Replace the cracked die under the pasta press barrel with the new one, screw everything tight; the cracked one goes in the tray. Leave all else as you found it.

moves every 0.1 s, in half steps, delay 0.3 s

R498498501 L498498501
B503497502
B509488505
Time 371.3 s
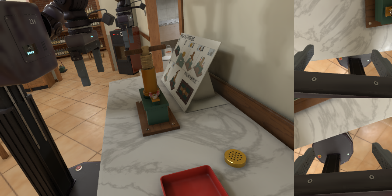C527 R451540376500600500491500400110e406458319 L472533466500600500492500400110e418449518

B517477510
R503504490 B525467515
B532459519
B535455520
L497500499 B536455521
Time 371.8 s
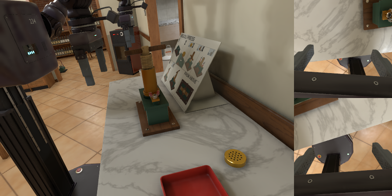C527 R459539371500600499494499400110e415458311 L477533461500600500495500400110e422449509

B533457520
B528463517
B522472513
B514482509
B506493504
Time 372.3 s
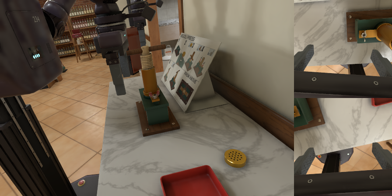C527 R480540352499600500502500400110e440458291 L492533443499600500502500400110e432449490

hold
hold
hold
hold
hold
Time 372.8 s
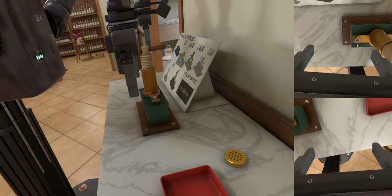C527 R484539351500600499503499400110e446458288 L494533442500600500504500400110e434449487

hold
hold
hold
hold
R504504509500484500460e504488516 L490490506500512500460
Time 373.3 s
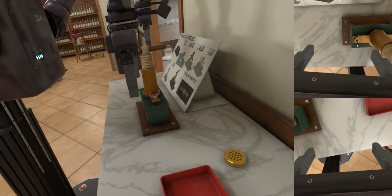C527 R485540350499600500503500400110e446458288 L494533441500600500504500400110e434449486

R512510519500466500460e508478529 L481480512499528498460
R518512534502448499460e516482539 L470472523498544494460
R522516543503432497500e524490542 L461478531499558492500
R525520550504424490500e527504530 L467512524497566486500
R528524553511422485460 L480550510491568482460e477562565
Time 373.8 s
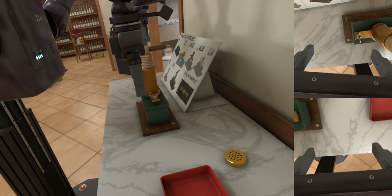C527 R487541353499600500521500402110e447456291 L492530443501600500489500401110e432448488

R526526554515422483460 L492568497489568483460e495588569
R522528554519424484460 L500572485487568484460e502584553
R515530554523424487460 L502570473483570485460e506582541
R508530553524424490462 L503566464481568486460e512578530
R501530551526424494500 L501558459482564488460e517558515
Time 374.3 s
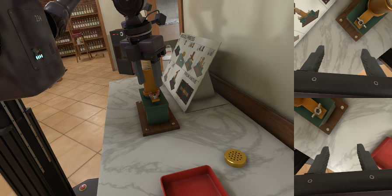C527 R495549369508599514586501448038e453458297 L486542446513598485427499432064e422464506

R497532546523430497500 L502548456484558492464
R493528535516452498500 L501536461488540496500
R493520525510474498500 L500524472493520499500
R492510512504488500500 L498510484
hold
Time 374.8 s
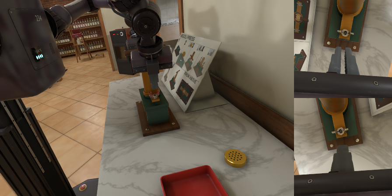C527 R496558383496593535599500510000e458465298 L487558436506593464402499481000e427477509

hold
hold
hold
hold
R499500496 L497498497
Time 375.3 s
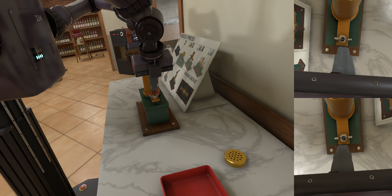C527 R495559385494593537599500516000e459466299 L487559434506593463401500484000e428478509

hold
R497498497
hold
hold
hold
R504518499 L496516500
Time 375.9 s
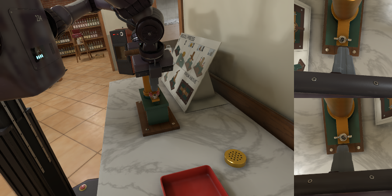C527 R495559384494593537599500516000e459466299 L487559434506593463401500484000e428478509

R510536498 L493534499502502499500
R515538505502500499500 L485536491e509524505
R519530514 L480530482
R516516524 L479518476
R510502530 L483504468
R500498537 L494498459
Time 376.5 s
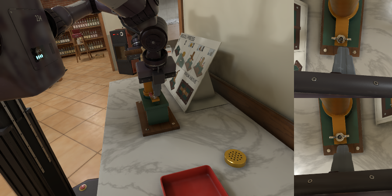C527 R498566385494593537599500516000e463470302 L485566433505593463401500485000e429482509

R488498544 L507496452
R472498537e508498525 L527496459
R454500521 L544498476
R447498496 L549498498
R450496473 L542496524
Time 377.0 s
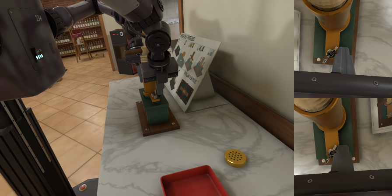C527 R499568396494593537599500516000e466471309 L484567423505593464401500485000e437480504

R470498454 L522496543e490498506
R493500447 L499498552e473500519
R519500451 L475500545e465506525
R544498469 L456500529e461506527
R552498494 L448500504
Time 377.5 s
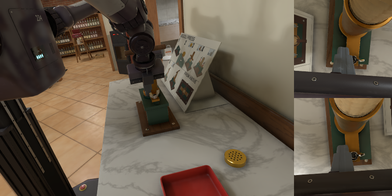C527 R489567391495592538599499516000e462470300 L494567428506593463401500485000e437480504

R546498518 L449498480500500500500
R529498540 L468498459
R508498551e518498551 L489498446
R480498547e511496539 L516498448
R459498532 L537498463
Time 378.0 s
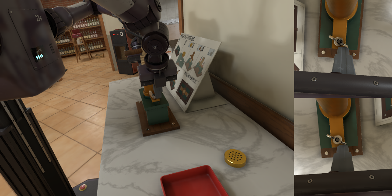C527 R500567388494593537599500516000e465471305 L483567430506593463401500484000e431482508

R447498507 L547498488
R446498483 L548496513
R461498462 L534496536
R483500448 L511498549e482500514
R509500449 L485500549e467500524
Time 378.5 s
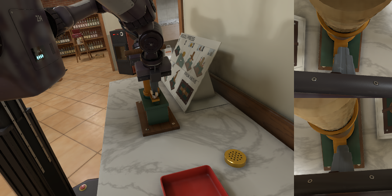C527 R493567397494593537599500516000e465470308 L490567421506593463401500485000e439480502

R534498461 L464500538
R547498483 L450498514
R549498508 L447498491
R539498532 L459500467
R519498546e521500552 L480498450
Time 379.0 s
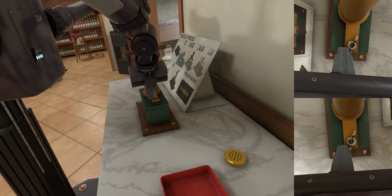C527 R493567385494592538599500516000e462470300 L490567433506593463401500485000e431481508

R492500549 L504498447
R469498541 L527498455
R449498518 L544498476
R446498494 L549496499e527490476
R454498471 L541496527
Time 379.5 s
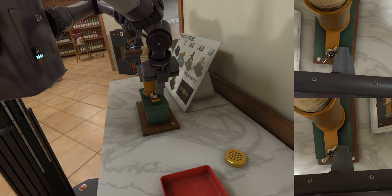C527 R499567396494593537599500516000e466471309 L485567423506593463401500485000e437480504

R470498454 L525498546
R496498448e482492466 L499498550
R522500452e489496479 L473498545
R543498474 L454498525
R552500494 L445500503
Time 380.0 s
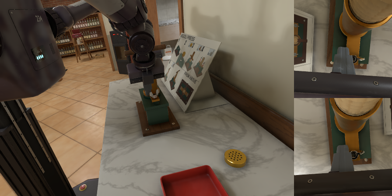C527 R488567392495593538599499516000e463470302 L495567427506593463401500485000e438479503

R545500521 L452500476
R530498542 L467498455
R503498550 L492498447
R478498548 L518498449
R457498528e502496516 L539498467e546486464
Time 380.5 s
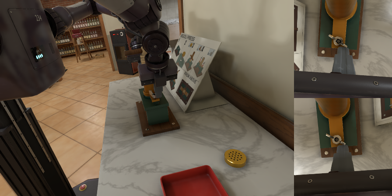C527 R500567389494593537599500516000e465471305 L483566430506593463401500485000e431481508

R445498507 L549498489e536488471
R449496480 L546496514
R462498459 L532498537
R485500448 L508498551
R511500448 L484498552
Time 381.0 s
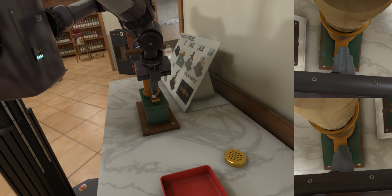C527 R491567397494593537599500516000e464470306 L492566422506593463401500485000e440478501

R535498464 L462498535
R550498484 L447500513
R548498511 L450500488
R539498532 L458498465e503494497
R515498543 L481498452e526486483
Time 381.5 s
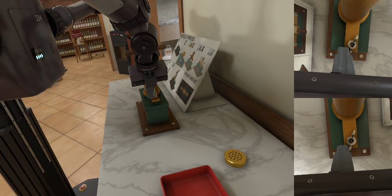C527 R494567385494592538599500516000e462470299 L489566433506593463401501485000e430481508

R495498545 L501498450e541488473
R483500533 L514498464e537490474
R477498518 L519498477
R481498507 L513498488
hold
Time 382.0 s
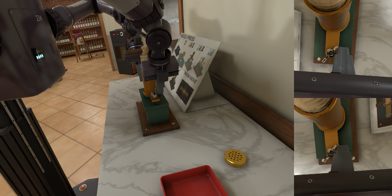C527 R499566395494593537599500516000e466471309 L484566423506593463401500485000e436479505

hold
L497498499
hold
hold
R502492499 L495492498
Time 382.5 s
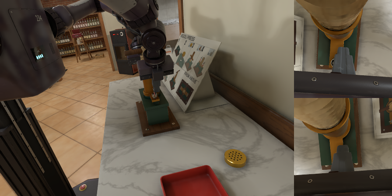C527 R497566397494593537599500516000e466471309 L486566422506593463401500485000e437479503

R504484499500500500520 L491484499500500500520
R501474497500502500500e495484504 L494474500500502500500
R497470493500504500500 L498470505500504500500
R488476477500508500500 L506476519500508500500
R483488464500510500500 L515488531502510499500
R485504469500508500500 L513506527500510500500
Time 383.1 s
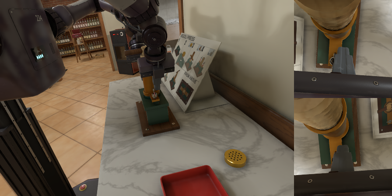C527 R498562397495593538599500515009e465468308 L486562422505593463401500486005e435477504

R489518479500506500500 L507518519500506500500
R494522490 L504522509
R497518497 L501516502
R497510499 L497508499
hold
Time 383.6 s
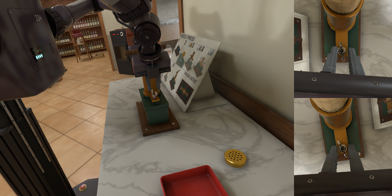C527 R495563390497593538600500507020e462470301 L489563428503593463400500493020e434478505

hold
R497498499500500500480 L497498499500500500480
hold
hold
hold
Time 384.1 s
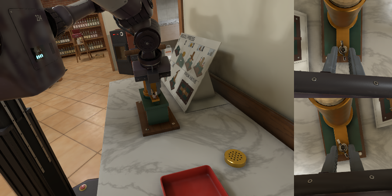C527 R494565390497593538600500508020e463470302 L489565428503593463400500493020e435479505

hold
hold
hold
hold
hold
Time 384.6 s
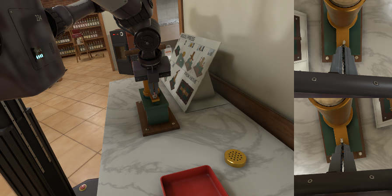C527 R495565390497593538600500508003e463470302 L489565429503593463400500493003e435479505

hold
R497498499
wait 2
R497486499 L499488498
R496476500 L499478498
R496474500 L499476498
hold
L497480499
R496502495
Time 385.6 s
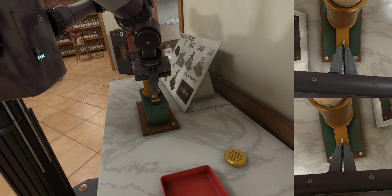C527 R495564390496593537600501508003e462470301 L489564429502593463400499493003e434479505

L502502499
hold
R501502497 L499500498
R501502497 L499498498
L499498498
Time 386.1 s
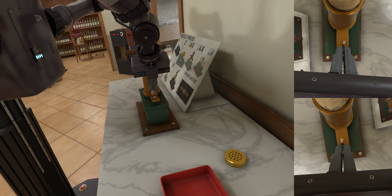C527 R494562390497593538600500508003e462469301 L489562429503593463400500493003e434478505

hold
hold
R500496478 L494498517
R504496455e484494476 L490496541
R510500433500496500500e479498463 L484498562500496500500
R511510420e476504458 L482510578
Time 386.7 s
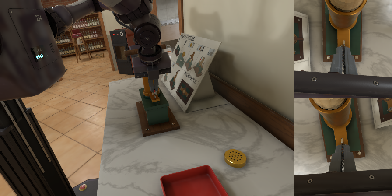C527 R495562390497593538600500508003e462469300 L489562429503593463400500493003e433478506

R510538425500496500500e488528460 L484538573500496500500
R509568442500494500500e503552471 L489568554500494500500e479544517
R505590465e516568487 L495588530502494499500e499548507
R503596486499496498500e522566502 L498596512502496499500
R499592496499496498500e524550516 L499590503500496500500
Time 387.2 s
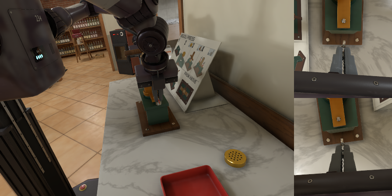C527 R498568371496593538599500511003e457475289 L485568447504593462401500490003e421486513

R496580500500496500500e521550515 L497580499500496500500e521532494
R496560500e513552506 L497562499501496497500
R497540499501498497517 L497538499501496497517
R499520496 L497516497
R497506499500500500500 L499504498
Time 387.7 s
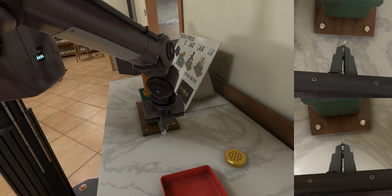C527 R498593369494593537599501515003e462490291 L485593450505593463401500486003e425495513

L499502498
R500500500
hold
hold
hold
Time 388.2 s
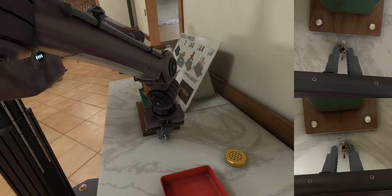C527 R498597369494593537599500516020e463492291 L486596450506593463401500484020e426496512

hold
hold
hold
hold
R497498499 L496498500
R496496500 L496496500
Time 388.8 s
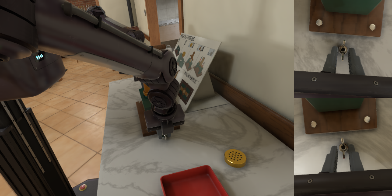C527 R498597369494593537599500516020e463492291 L486596450506593463401501484020e426496512

R496494500 L496496500
hold
hold
R497498499 L499496498
R497490499 L497478499
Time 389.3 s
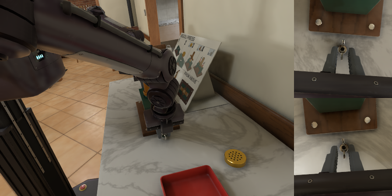C527 R498596369494593537599500516020e462492291 L485596450506593463401501484020e425496513

R497478499500500500540 L497454499497500499540
R497462499497500499540 L498426494486500497540
R497452499493500499540 L499404492473500496540
R496444501486500497540 L499396487466500496540
R496438506480500497539 L503394480465500495540
R497436510477500496500e513448542 L506400461463502493540
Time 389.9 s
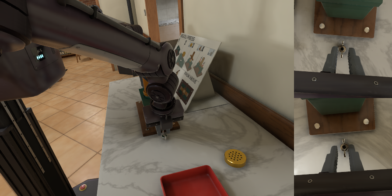C527 R498590369495593536599500516024e461488290 L485583449508590456401501484020e417495516

R498438512477500496500e513450549 L508410441463502493528
R495438515480500497500e510452552 L512432418464500495500
R494440517480500497500 L514456402464500495500
R495446515480500497500 L516476394470500495500
R495452515481500497500 L514492395479500496500e556496484
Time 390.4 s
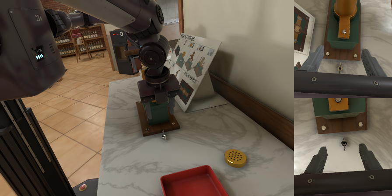C527 R498575371497598519599500516068e463477298 L487559441512572431401501484078e408495518

R496464510487500499500 L512514407488500498500
R496476506493500499500 L512530422
R496488501496498500500 L506532441
L504522462
R497498499 L501512482
